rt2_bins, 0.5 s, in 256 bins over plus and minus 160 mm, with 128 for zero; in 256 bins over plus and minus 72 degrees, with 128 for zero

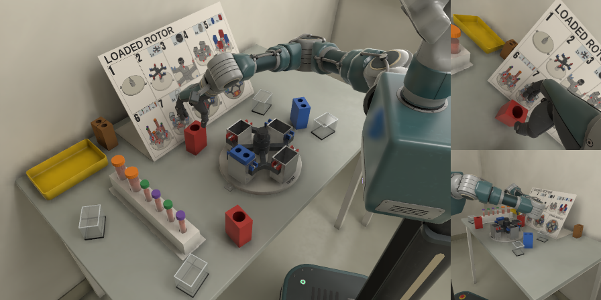R 545 -215 900, 0 0 -100, 93 -37 0, 57, tips 15 11 124, 24 83 126, 6 83 125, -10 40 66, -22 39 59. Base. Camera 263 551 1583, 17 -69 -71, -97 -23 -1

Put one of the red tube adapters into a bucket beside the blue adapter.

0 127 128 106 128 128 126 152 128 133 128 128 122 128 128 122 128 128 128 128 128 128 128 128 128 128
